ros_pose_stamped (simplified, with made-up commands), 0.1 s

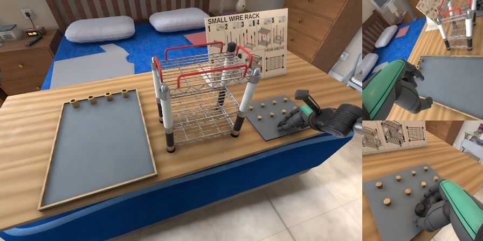R 592 -319 214, 22 35 -91, 85 -53 1, 22, tips 15 21 125, 16 73 125, 6 43 74, -10 40 66, -21 39 59. L 383 434 500, -5 -10 -99, -90 44 0, 27, tips 15 -18 124, 15 -76 125, 6 -44 74, -10 -40 66, -22 -39 60. Base. Head 6 39. Camera 145 8 683, 68 8 -73, 10 -100 -1
right_pose: {position: {x: 0.5919, y: -0.3186, z: 0.2137}, orientation: {x: -0.854, y: -0.476, z: -0.186, w: 0.099}}
right_gripper: {position: 0.0220}
right_thumb: {thumb_x: 0.0149, thumb_y: 0.0210, thumb_z: 0.1246}
right_index: {index_x: 0.0155, index_y: 0.0727, index_z: 0.1252}
right_middle: {middle_x: 0.0061, middle_y: 0.0434, middle_z: 0.0743}
right_ring: {ring_x: -0.0098, ring_y: 0.0402, ring_z: 0.0661}
right_little: {little_x: -0.0215, little_y: 0.0391, little_z: 0.0594}
left_pose: {position: {x: 0.3831, y: 0.4335, z: 0.5002}, orientation: {x: 0.530, y: -0.846, z: 0.030, w: 0.048}}
left_gripper: {position: 0.0272}
left_thumb: {thumb_x: 0.0152, thumb_y: -0.0177, thumb_z: 0.1240}
left_index: {index_x: 0.0151, index_y: -0.0758, index_z: 0.1255}
left_middle: {middle_x: 0.0064, middle_y: -0.0440, middle_z: 0.0743}
left_ring: {ring_x: -0.0100, ring_y: -0.0403, ring_z: 0.0662}
left_little: {little_x: -0.0217, little_y: -0.0389, little_z: 0.0595}
base: {forward: 0.0000, left: 0.0000, turn_left: 0.000}
head: {pan: 0.099, tilt: 0.684}

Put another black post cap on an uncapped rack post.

right_pose: {position: {x: 0.5915, y: -0.3185, z: 0.2135}, orientation: {x: -0.854, y: -0.476, z: -0.186, w: 0.099}}
right_gripper: {position: 0.0174}
right_thumb: {thumb_x: 0.0149, thumb_y: 0.0267, thumb_z: 0.1247}
right_index: {index_x: 0.0145, index_y: 0.0691, index_z: 0.1252}
right_middle: {middle_x: 0.0060, middle_y: 0.0434, middle_z: 0.0747}
right_ring: {ring_x: -0.0099, ring_y: 0.0402, ring_z: 0.0666}
right_little: {little_x: -0.0209, little_y: 0.0392, little_z: 0.0599}
left_pose: {position: {x: 0.3831, y: 0.4336, z: 0.5001}, orientation: {x: 0.530, y: -0.846, z: 0.030, w: 0.048}}
left_gripper: {position: 0.0273}
left_thumb: {thumb_x: 0.0152, thumb_y: -0.0175, thumb_z: 0.1240}
left_index: {index_x: 0.0151, index_y: -0.0757, index_z: 0.1255}
left_middle: {middle_x: 0.0064, middle_y: -0.0440, middle_z: 0.0744}
left_ring: {ring_x: -0.0099, ring_y: -0.0398, ring_z: 0.0657}
left_little: {little_x: -0.0210, little_y: -0.0397, little_z: 0.0586}
base: {forward: 0.0001, left: -0.0001, turn_left: 0.000}
